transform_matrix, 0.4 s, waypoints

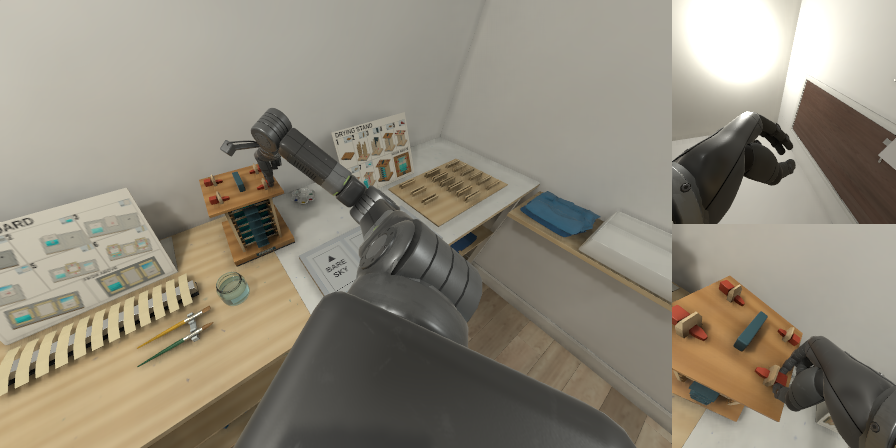R 479 -501 257, 0 0 -100, 84 -55 0, 5, tips 15 32 123, 16 60 125, 6 45 63, -10 42 57, -22 41 52. L 437 532 205, 98 18 0, -3 15 -99, 13, tips 15 -33 124, 24 -61 126, 6 -61 125, -10 -40 66, -22 -39 60. Base. Head -63 46. Camera 27 -73 667, 32 -62 -72, -89 -45 0
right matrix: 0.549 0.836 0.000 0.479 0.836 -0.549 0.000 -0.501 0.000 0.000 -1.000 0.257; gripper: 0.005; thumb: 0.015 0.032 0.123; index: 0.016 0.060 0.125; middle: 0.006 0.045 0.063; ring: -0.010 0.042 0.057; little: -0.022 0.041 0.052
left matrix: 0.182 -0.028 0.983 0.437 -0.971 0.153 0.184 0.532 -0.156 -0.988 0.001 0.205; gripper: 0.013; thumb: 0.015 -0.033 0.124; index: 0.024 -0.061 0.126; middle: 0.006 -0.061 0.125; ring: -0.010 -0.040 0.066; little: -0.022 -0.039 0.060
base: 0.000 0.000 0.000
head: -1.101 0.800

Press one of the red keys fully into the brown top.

right matrix: 0.548 0.836 -0.001 0.480 0.836 -0.548 0.000 -0.499 0.000 -0.001 -1.000 0.257; gripper: 0.000; thumb: 0.016 0.045 0.120; index: 0.017 0.049 0.121; ring: -0.011 0.042 0.057; little: -0.022 0.042 0.051
left matrix: 0.182 -0.027 0.983 0.437 -0.971 0.153 0.184 0.532 -0.156 -0.988 0.001 0.205; thumb: 0.015 -0.032 0.124; index: 0.023 -0.061 0.126; little: -0.021 -0.039 0.060
